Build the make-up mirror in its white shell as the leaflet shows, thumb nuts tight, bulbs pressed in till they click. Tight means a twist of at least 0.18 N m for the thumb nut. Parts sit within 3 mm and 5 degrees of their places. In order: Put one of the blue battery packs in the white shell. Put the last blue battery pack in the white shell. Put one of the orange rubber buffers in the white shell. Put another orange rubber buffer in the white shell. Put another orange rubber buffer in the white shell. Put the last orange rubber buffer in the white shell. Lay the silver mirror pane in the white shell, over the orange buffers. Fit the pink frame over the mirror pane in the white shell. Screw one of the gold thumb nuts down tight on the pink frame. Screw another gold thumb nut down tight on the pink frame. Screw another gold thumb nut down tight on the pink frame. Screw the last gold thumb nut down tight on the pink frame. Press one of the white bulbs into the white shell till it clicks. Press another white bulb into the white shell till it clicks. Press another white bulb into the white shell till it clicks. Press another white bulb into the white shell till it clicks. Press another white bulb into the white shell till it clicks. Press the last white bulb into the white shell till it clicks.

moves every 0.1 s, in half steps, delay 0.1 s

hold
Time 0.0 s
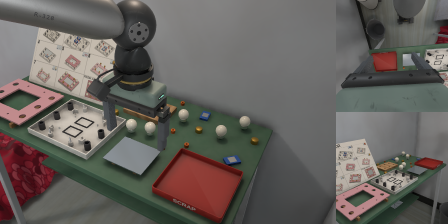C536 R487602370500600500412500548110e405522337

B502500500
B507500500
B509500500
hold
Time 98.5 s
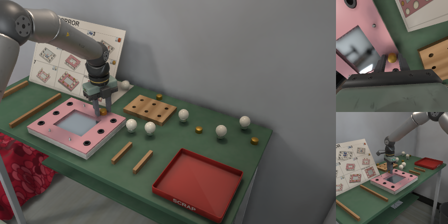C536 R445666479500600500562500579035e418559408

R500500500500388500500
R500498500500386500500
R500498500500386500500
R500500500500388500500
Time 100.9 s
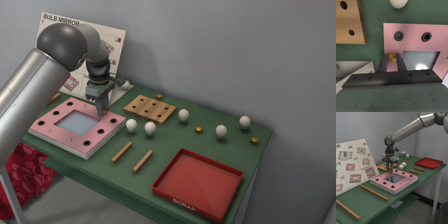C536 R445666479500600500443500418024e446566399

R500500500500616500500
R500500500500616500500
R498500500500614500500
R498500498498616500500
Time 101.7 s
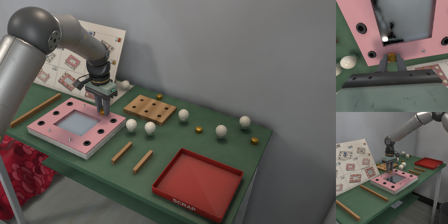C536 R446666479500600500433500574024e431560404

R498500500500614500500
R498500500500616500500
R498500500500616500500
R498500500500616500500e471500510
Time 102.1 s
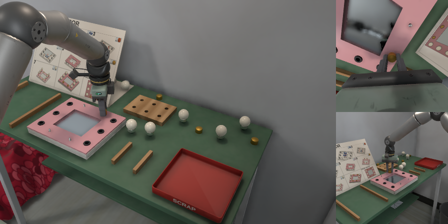C536 R446666479500600500515500599024e422559406

R498500500500614500500
R498500500500614500500
R498500502500616500500
R498500502500616500500
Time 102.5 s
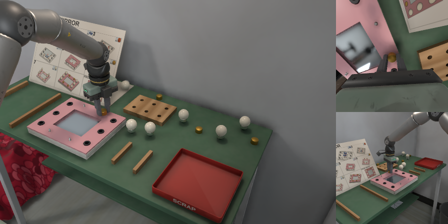C536 R446666479500600500587500550024e415560409

R498500502500616500500
R498500502500608500514
R498500502500566500511
R500500500
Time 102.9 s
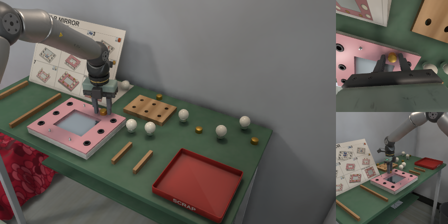C536 R445666480500600500598500479037e409561411

R502500498500502500500
hold
hold
R500500500500452500500
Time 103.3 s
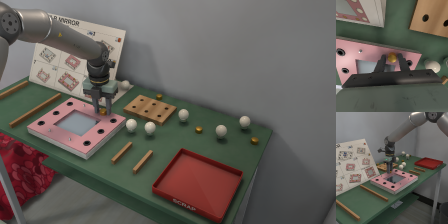C536 R445666479500600500598500478035e409561411

R500500500500406500500
R502500500500392500500e538494486
R500500500500390500500
R500500500500390500500
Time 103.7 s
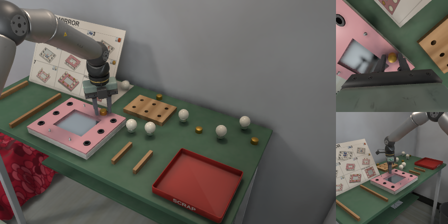C536 R446666479500600500584500554035e416560409

R498500500500390500500
R500500500500390500500
R502500500500392500500
R500500500500392500500
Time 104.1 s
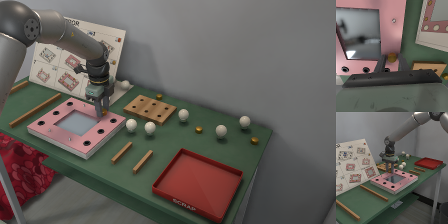C536 R445666479500600500516500599035e423559406

R500500500500390500500
R500500500500390502500e539506488
R500500500498390500500
R500500500500390500500
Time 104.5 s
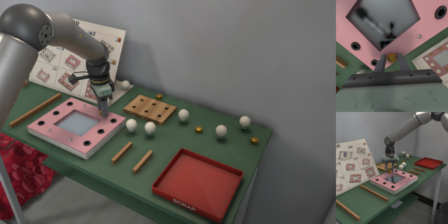C536 R446666479500600500436500577035e430560404

R498500500500392500500
R502502498500392500500
R498500500500390500500e539514488
R500500500500390500500
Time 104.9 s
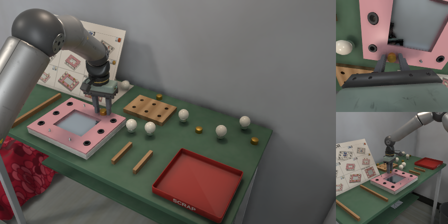C536 R445666479500600500400500503035e438562401

R500500500500392500500
R500500502500392500500
R500502500500390500500
R500500500500390500500
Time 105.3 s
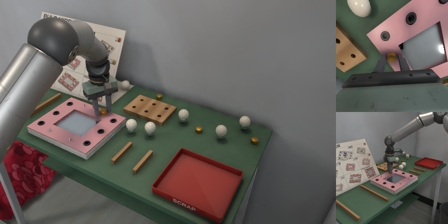C536 R445666479500600500432500427035e445566399

R500500500500392500500
R500500500500390500500
R500500500500398500477e533522491
R500500500500438500500
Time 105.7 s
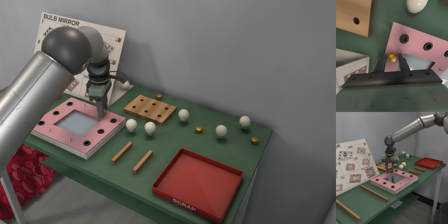C536 R445666479500600500508500400025e452570397

R502502500500480500500
hold
R502502500500508500500
R502502500500546500500
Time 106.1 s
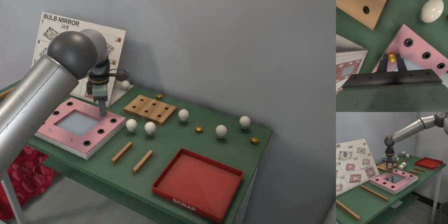C536 R445666479500600500515500401025e452571397

R502502500500588500500
R502502500500606500500
R500502500500608500500
R500502498498608500500e472484508
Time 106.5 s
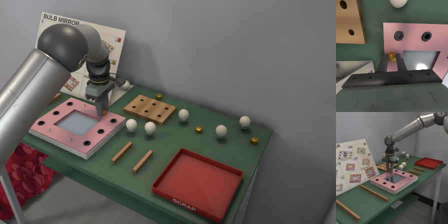C536 R445666480499600500444500417025e446566399

R500502498498608500500
R500500498498606500500
R500500498498606500500
R498500498498608500500
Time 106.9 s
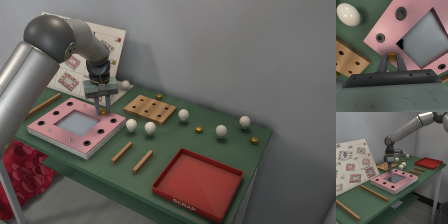C536 R446666480500600500401500484025e439563401

R498500498500608500500
R498500498500606500500e472490508
R498500498498606500500
R497500497498608502500
